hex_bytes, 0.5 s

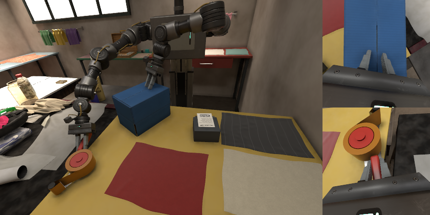R -421 524 491, 3 71 -70, -100 0 -5, 22. L -101 357 783, -43 86 -27, -53 0 85, 31. Base. Camera 1366, -4 54 84, 100 8 0

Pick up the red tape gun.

8B87FD781803750804FF3800800800800800800B9F800800800
